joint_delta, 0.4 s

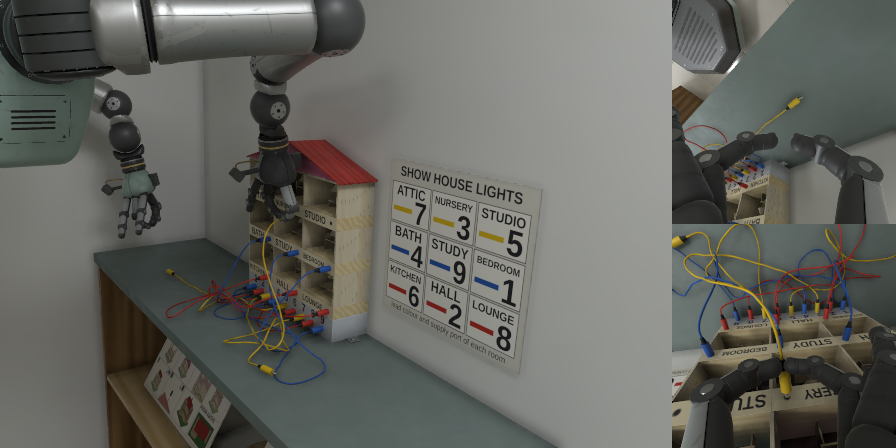R joints 98 23 -105 105 -70 -6 86, 525 -47 234, 18 8 -98, 6 99 10, 1, tips 0 -11 128, 23 90 138, 0 8 130, -23 93 137. L joints 94 81 -122 113 -49 -5 -21, 427 388 130, 16 -20 -96, 75 66 -1, 12, tips 0 16 129, 23 -102 129, 0 -14 131, -23 -103 129. Torso joints 875. Base. Camera -169 -1054 542, 62 74 -25, 77 -63 4

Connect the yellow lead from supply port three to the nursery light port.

R496498498485505500488499t500501499i500500500m500498499r500502498 L500500500500500500500501t500500500i500500500m500500500r500501500 B500500500
